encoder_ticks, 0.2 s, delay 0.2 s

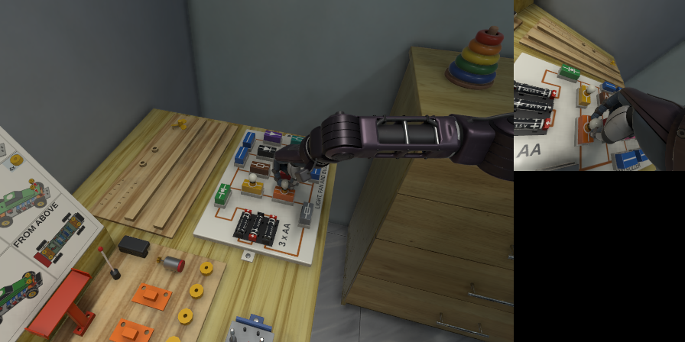R joints 68 70 -66 57 53 -65 55, 500 -617 71, 1 0 -100, 46 -89 0, 4, tips 8 28 105, 19 50 106, 5 38 59, -9 35 53, -18 34 47. Torso joints 567. Base. Camera 679 -171 568, -18 -69 -70, -97 23 2
2826,2843,1293,2697,2646,1309,2677,4,8,28,105,19,50,106,5,38,59,-9,35,53,-18,34,47,567,0,0,2048

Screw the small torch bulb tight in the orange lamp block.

2826,2843,1294,2698,2645,1308,2678,0,16,34,102,14,45,104,5,37,59,-9,35,52,-18,34,47,567,0,0,2048
